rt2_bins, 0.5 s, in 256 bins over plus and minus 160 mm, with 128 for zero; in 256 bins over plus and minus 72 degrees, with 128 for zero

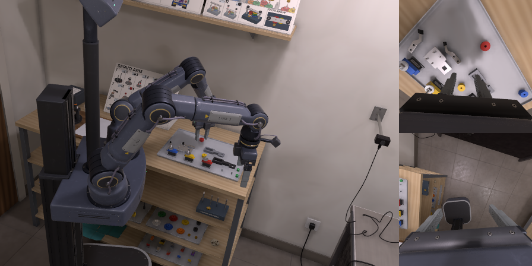R 528 -189 359, 0 0 -100, 0 -100 0, 110. L 430 449 82, -1 0 -100, 90 44 0, 42. Base. Camera 272 -1218 1136, 7 85 -52, 99 -1 13

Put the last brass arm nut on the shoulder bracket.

0 128 128 128 128 128 128 0 217 99 119 127 128 157 157 128 128 128
